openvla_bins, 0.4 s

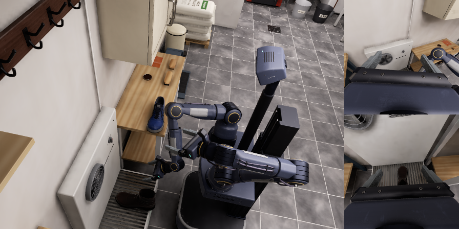R -150 350 1675, -81 28 52, 20 -70 68, 110. L 21 103 1139, -77 -22 60, 61 -52 60, 110. Camera 2073, 9 -68 -73

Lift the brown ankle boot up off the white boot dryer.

125 149 151 128 128 128 255 125 150 151 128 128 128 255
